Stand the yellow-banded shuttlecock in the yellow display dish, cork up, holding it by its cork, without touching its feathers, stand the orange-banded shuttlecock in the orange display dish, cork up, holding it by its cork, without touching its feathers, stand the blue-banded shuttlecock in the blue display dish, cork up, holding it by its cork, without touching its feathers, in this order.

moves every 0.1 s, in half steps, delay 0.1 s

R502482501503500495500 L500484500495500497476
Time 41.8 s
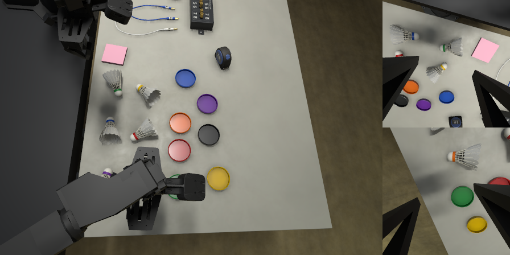C570 R490640260498600499497501600066 L453624343499600502498498600066

L503484503495510495500
L508488506492528494500
L515496510491552490500
L520502513489574489500
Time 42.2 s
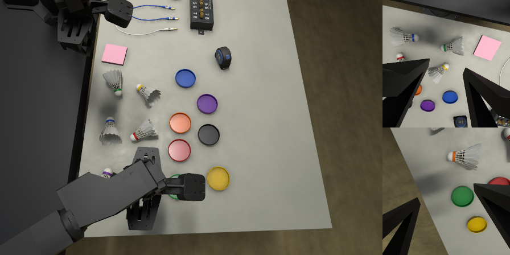C570 R490640260498600499497501600066 L454626343499600501508499600042

L527508516490592484500
L529516517491604482500
L529522515492610479500
L528524513494614479500
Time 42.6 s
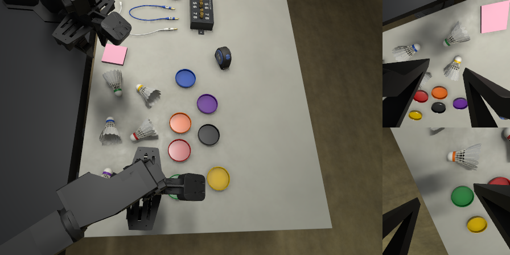C570 R490640260498600499497501600066 L458631345505600497558499581042

L526524512496614476500
L526524512498616476500
L525524510499614473500
L525526510503614472500
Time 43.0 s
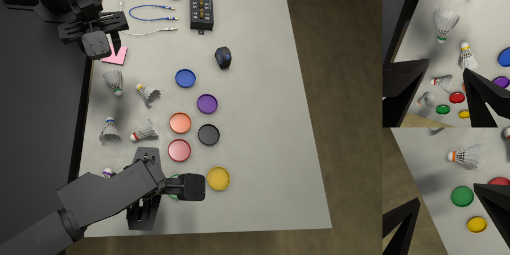C570 R490640260498600499497501600066 L461639346511599492596491526042

L525526510505614472500
L525524510507614471500
L527524509508614469500
L527524509508612469500
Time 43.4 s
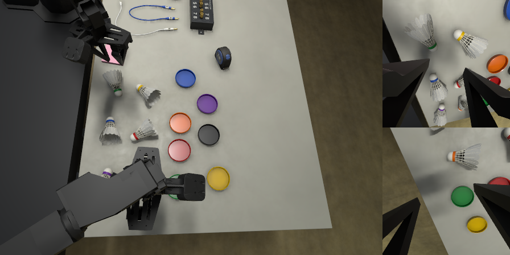C570 R490640260498600499497501600066 L465647348517598488589480460042

L527530509512612468500
L525540510515612469500
L525542510518612468500
L527542509518612468500
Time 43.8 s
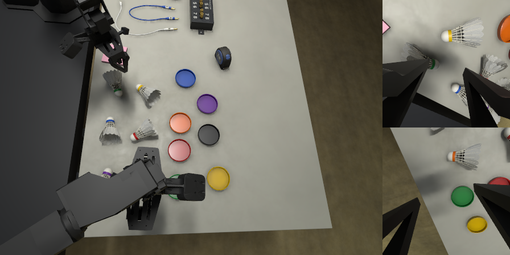C570 R490640260498600499497501600066 L468655349523596483541475412042

L530542511520610466500
L532540512522608465500
L532536512522600465500
L528530511518586468500
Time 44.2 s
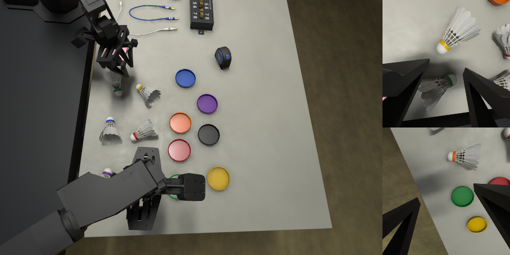C570 R490640260498600499497501600066 L472663351528594479475486404042

L523522508514566476500
L518512504510544483500
L511504503505526488500
L508498500
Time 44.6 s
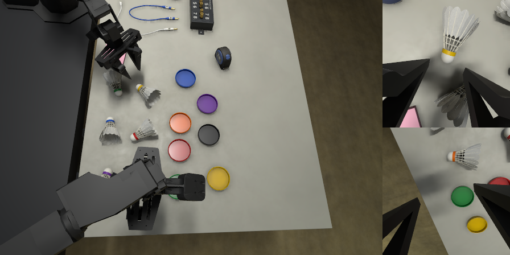C570 R490640260498600499497501600066 L475667352531592476441499419042

hold
hold
L506496500
L504512493499502498500
L505530486
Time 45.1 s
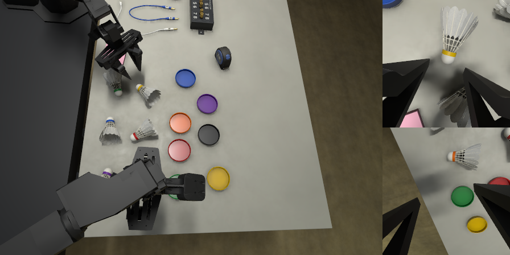C570 R490640260498600499497501600066 L475668352532592476439500421042

L511542478497504497500
L514544476
L519540476
L520536482
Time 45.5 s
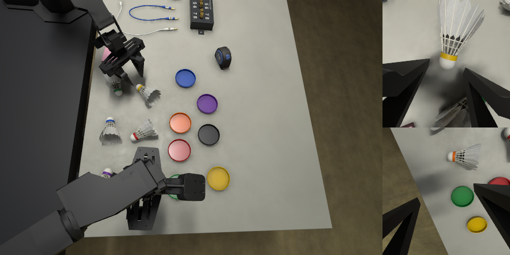C570 R490640260498600499497501600066 L476675350532592476437501422042

L521526484495498497500
L523518484
L521508486
L520502489
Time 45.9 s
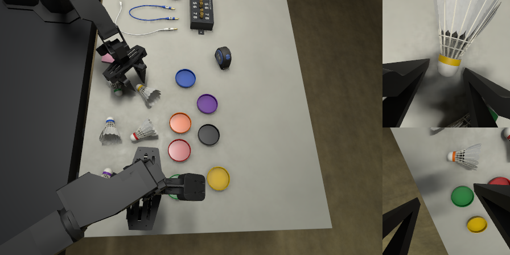C570 R490640260498600499497501600066 L477682349531592476437501422042

hold
hold
L514486490
hold
L514484490495498495480
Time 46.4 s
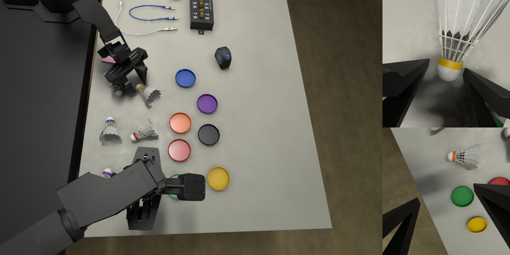C570 R490640260498600499497501600066 L478684348531592476437501422042

hold
hold
L513486493497500497493
L511486493
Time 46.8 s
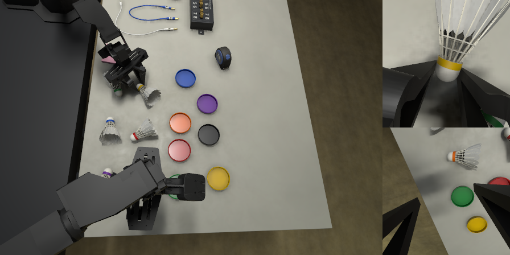C570 R490640260498600499497501600066 L478684348532592475437501422025

hold
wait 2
L512464491493498498500
L512446491490494503500
L508436492488480526500
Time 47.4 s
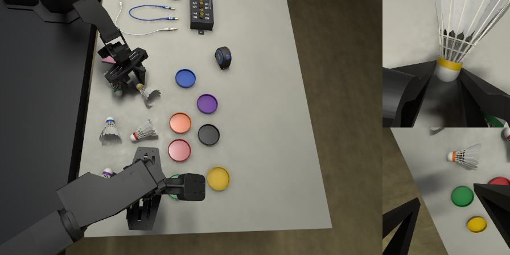C570 R490640260498600499497501600066 L478684348531592476438500422025

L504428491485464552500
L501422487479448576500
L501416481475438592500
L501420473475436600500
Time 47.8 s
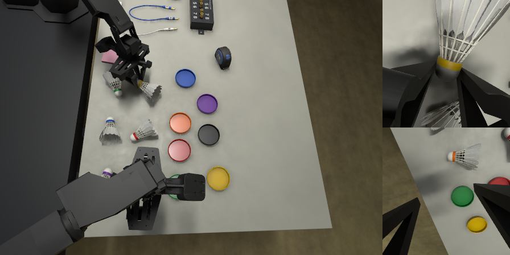C570 R490640260498600499497501600066 L477676348507596475458480412025

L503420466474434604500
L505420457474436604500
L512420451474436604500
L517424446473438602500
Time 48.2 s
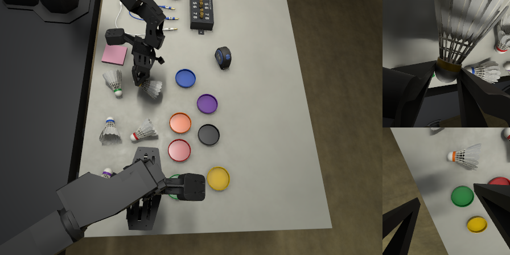C570 R490640260498600499497501600066 L476666344465584459512460409025

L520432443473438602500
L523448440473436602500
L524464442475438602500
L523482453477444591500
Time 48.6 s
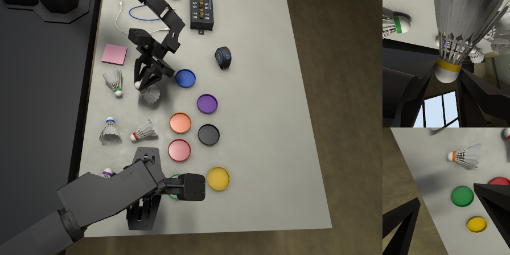C570 R490640260498600499497501600066 L478660335444550434563474427025

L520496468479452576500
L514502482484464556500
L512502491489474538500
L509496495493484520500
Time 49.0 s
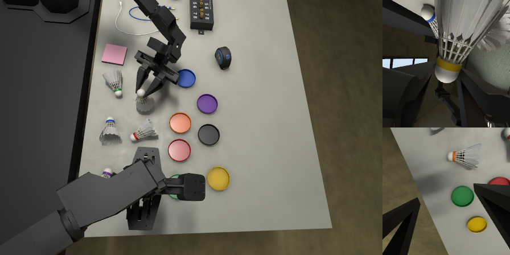C570 R490640260498600499497501600066 L480661330448521417585500447025

hold
hold
hold
L505492497496500499500
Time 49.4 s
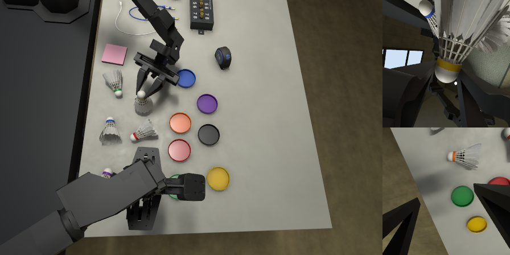C570 R490640260498600499497501600066 L480662329451517415587504450025

L502496491493502498500
L501502489
L501502489
L501500489
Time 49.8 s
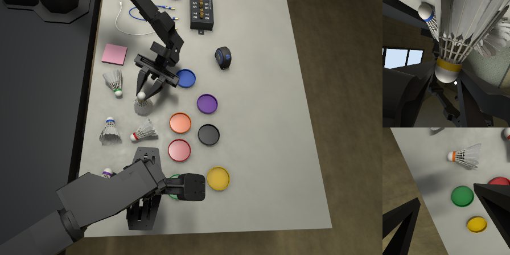C570 R490640260498600499497501600066 L480664329450516415587505450025

L502498491
hold
L504486493495500497500
L504484493
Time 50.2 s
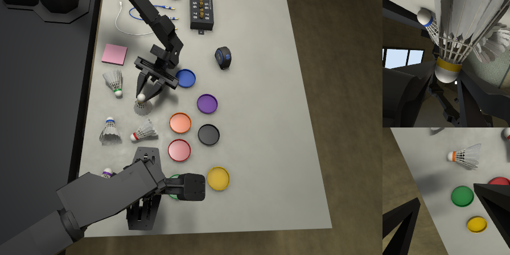C570 R490640260498600499497501600066 L480666329450516415586504450025

hold
L505476497
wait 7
L505476497497500495517
hold
hold
L505476497
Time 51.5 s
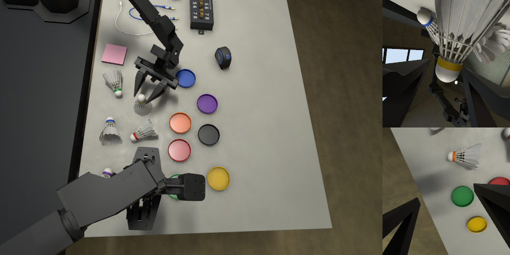C570 R490640260498600499497501600066 L480666329450515415586505450042

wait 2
R499490529505510505476 L507460504
R495498559506520515500 L507442511498496494500
R493508597510534530500 L502416514513486493500
R486512628513544540500 L491394513527472486500
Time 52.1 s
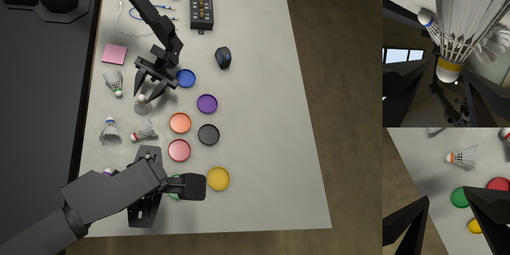C570 R490641262495600500503501600042 L479666329450516415586505450042

R484514651519552549500 L463392500543456482500
R485514663525558553500 L429400484555446479500
R486516673533562553500 L400420467560444478500
R487518675539564552500 L388438459558446478500
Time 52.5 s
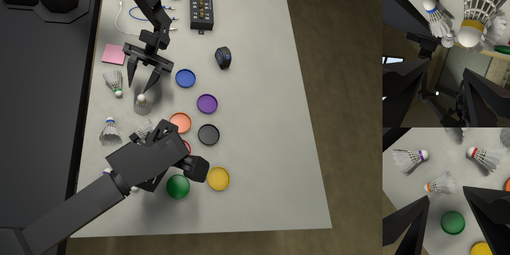C570 R489646283471595512532498595042 L476654331469537413595511471042

R485524676544564550500 L404448466550452478500
R482528672545564546500 L427450476539458477500
R483526654543558538500 L457446485527468478500
R483518629541548530500 L474442488515478479500
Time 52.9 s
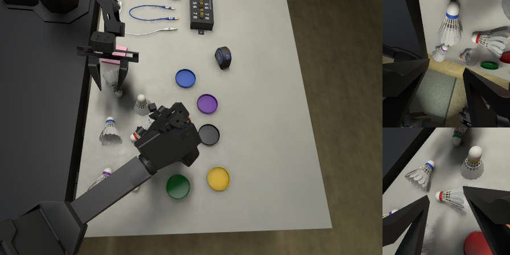C570 R487653309455578543565496576042 L459649325496566425600509502042

R483502591534536520500 L487446491508486483500
R487482559527524509500 L495450491502492485500
R492470533519514501500
L502456491
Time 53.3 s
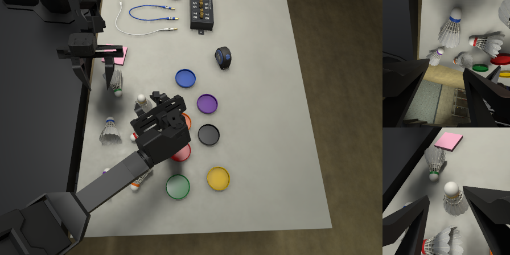C570 R485658326458562566581495558042 L455646324507574433599502514042

L504458491492498494500
hold
hold
R491480513505500497500
